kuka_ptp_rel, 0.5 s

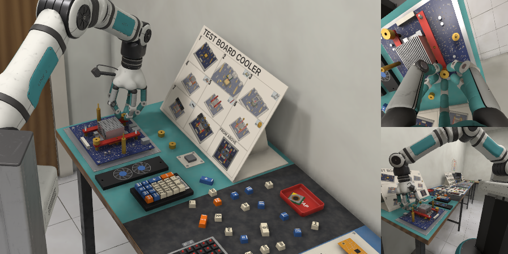R joints 20 54 70 4 67 23, 644 -199 57, -16 13 -98, 69 -70 -21, 27, tips 0 -21 147, 20 -7 147, 13 18 146, -13 17 147, -20 -6 146. Torso joints 708. Base. Camera -953 -409 1085, 83 1 -56, 3 -100 4

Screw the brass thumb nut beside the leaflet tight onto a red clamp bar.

PTP_REL {A1 -0.02, A2 -0.04, A3 0.08, A4 -0.05, A5 -0.08, A6 -55.04}
GRIP(27.0)
